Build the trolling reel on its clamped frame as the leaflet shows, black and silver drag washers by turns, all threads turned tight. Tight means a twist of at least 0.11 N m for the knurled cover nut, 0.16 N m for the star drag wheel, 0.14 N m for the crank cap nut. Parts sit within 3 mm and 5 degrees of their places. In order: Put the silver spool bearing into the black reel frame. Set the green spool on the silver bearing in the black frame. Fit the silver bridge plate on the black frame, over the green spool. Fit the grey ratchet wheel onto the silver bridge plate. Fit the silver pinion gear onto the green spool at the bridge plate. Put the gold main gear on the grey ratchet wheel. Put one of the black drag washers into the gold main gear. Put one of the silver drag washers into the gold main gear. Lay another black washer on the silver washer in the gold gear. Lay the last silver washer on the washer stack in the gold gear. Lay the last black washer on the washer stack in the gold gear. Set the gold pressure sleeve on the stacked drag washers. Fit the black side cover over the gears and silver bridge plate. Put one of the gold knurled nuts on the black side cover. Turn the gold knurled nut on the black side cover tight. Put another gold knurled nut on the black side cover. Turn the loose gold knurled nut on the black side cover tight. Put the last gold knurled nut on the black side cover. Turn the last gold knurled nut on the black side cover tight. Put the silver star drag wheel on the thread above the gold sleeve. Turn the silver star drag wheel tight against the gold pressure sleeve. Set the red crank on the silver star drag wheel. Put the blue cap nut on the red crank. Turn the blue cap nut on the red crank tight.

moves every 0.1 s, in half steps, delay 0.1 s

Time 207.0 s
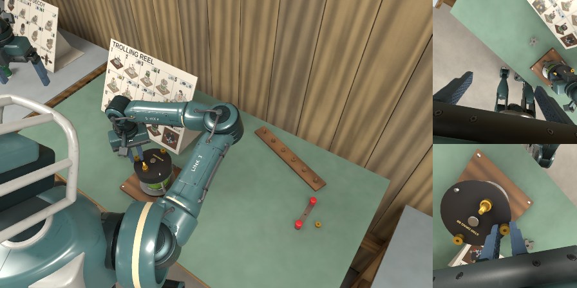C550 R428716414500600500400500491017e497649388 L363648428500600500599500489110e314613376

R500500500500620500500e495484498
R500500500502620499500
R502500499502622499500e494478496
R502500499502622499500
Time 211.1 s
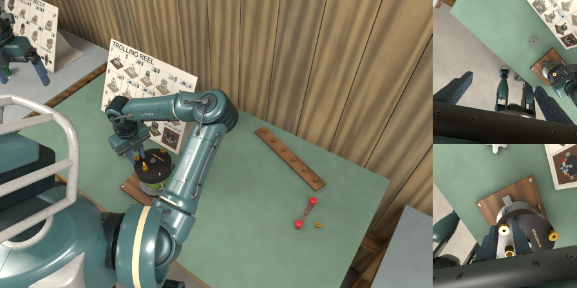C550 R428716414500600500558500581025e493639386 L363648428500600500599500489110e314613376

R500500500498378501500
R500500500498378501500e508518504
R500500500498380501500
R500500500498378501500
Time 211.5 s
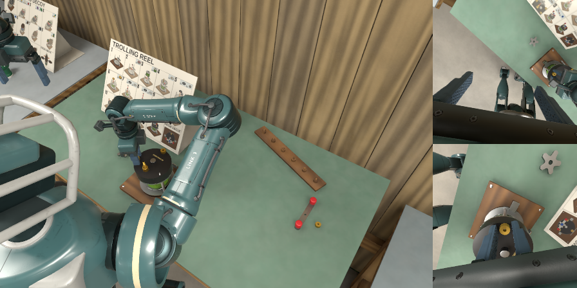C550 R428716413500600500473500596025e495643387 L363648428500600500599500489110e314613376

R500500500500380500500
R498500501500378500500e505514502
R500500500500378500500
R498500501498378501500
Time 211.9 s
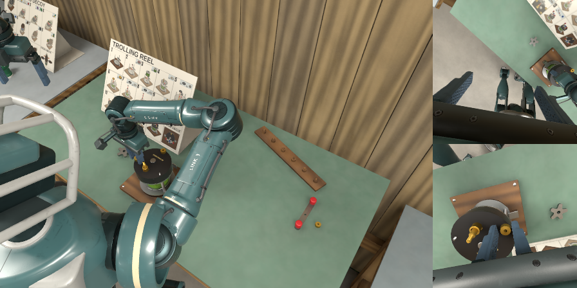C550 R428716414500600500409500541025e496647387 L363648428500600500599500489110e314613376

R500500500498378501500
R500500500500378500500e503510501
R500500500500378500500
R500500500500386500500
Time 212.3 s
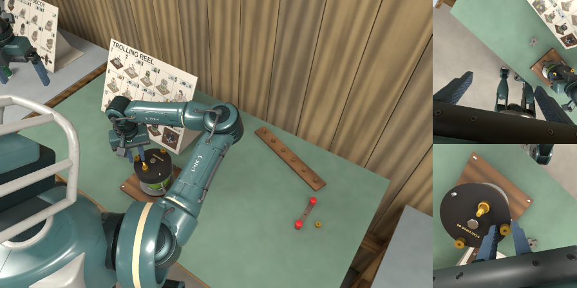C550 R428716414500600500410500456025e497651388 L363648428500600500599500489110e314613376

R500500500500428500500
R500502500500474500500
R500500500
hold
